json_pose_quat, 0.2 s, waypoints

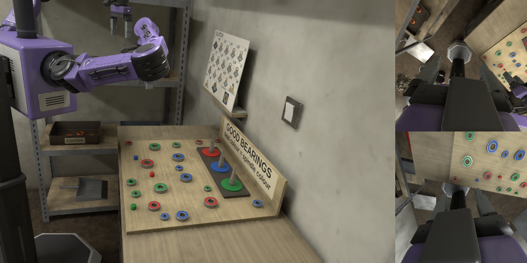R 375 -255 1163, 0 0 -100, -23 -97 0, 64. L 492 50 1316, 0 0 -100, 0 -100 0, 94. Base. Camera -412 -1122 1481, 74 54 -40, 62 -78 11
{"right": {"position": [0.375, -0.255, 1.163], "rotation": [0.001, 0.994, -0.113, -0.002], "gripper": 0.064}, "left": {"position": [0.492, 0.050, 1.316], "rotation": [0.000, 1.000, 0.000, 0.000], "gripper": 0.094}, "base": [0.000, 0.000, 0.000]}

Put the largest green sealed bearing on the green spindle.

{"right": {"position": [0.381, -0.268, 1.099], "rotation": [0.000, 0.992, -0.128, -0.001]}, "base": [0.000, 0.000, 0.001]}
